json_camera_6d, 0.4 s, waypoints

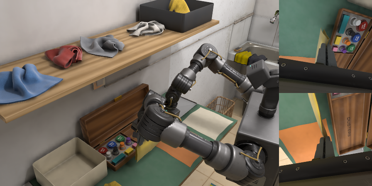R 138 163 1440, -16 76 62, -73 -52 44, 3. L 2 246 1305, -15 76 63, -73 -51 45, 2. Base. Camera 1060, 0 -86 -52
{"right": {"position": [0.138, 0.163, 1.440], "rotation": [-0.659, 0.387, -0.645, -0.735, -0.515, 0.441], "gripper": 0.003}, "left": {"position": [0.002, 0.246, 1.305], "rotation": [-0.662, 0.390, -0.640, -0.733, -0.513, 0.446], "gripper": 0.002}, "base": [0.000, 0.000, 0.000]}

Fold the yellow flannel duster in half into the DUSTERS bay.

{"right": {"position": [0.153, 0.133, 1.486], "rotation": [-0.659, 0.387, -0.645, -0.733, -0.521, 0.437], "gripper": 0.002}, "left": {"position": [0.017, 0.216, 1.351], "rotation": [-0.662, 0.393, -0.638, -0.733, -0.519, 0.440], "gripper": 0.002}, "base": [0.000, 0.000, 0.000]}
